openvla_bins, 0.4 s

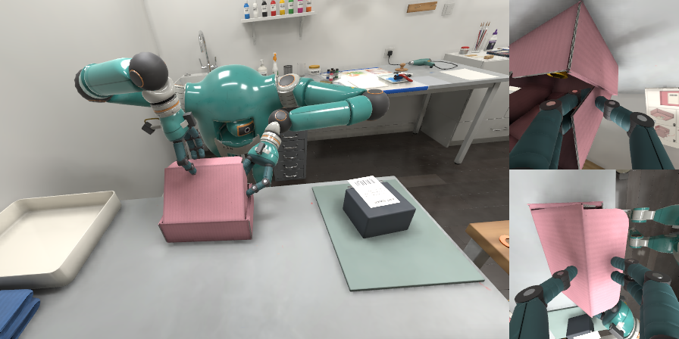R -158 -22 608, 23 74 63, 1 -65 76, 48, tips 0 -33 145, 12 32 147, -12 32 146. L -22 57 627, -42 86 -28, 85 27 -45, 0, tips 0 9 144, 12 -8 147, -12 -6 144. Base. Camera 1293, -9 -82 -56

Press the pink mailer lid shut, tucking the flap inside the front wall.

129 135 133 128 129 128 97 128 128 128 128 128 128 128 128 128 129 128 128 128 128 128 2 128 133 129 128 114 135 128 124 130 128 128 128
